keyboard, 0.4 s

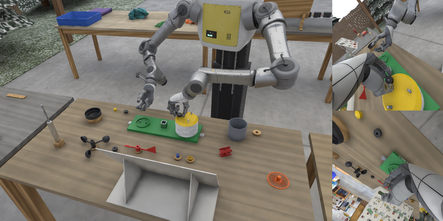R -196 718 1051, -30 -16 -94, -3 99 -16, 19, tips 16 33 134, 26 68 136, 6 69 135, -11 43 71. L 16 725 956, 2 100 1, 89 -2 -45, 25, tips 15 -30 134, 26 -71 135, 6 -72 135, -11 -44 64. Base. Camera 847, -4 59 81, 100 7 0

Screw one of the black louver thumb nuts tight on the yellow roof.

L> s1 q46 x2 index 0 2 1 middle 1 4 0 ring 0 1 5
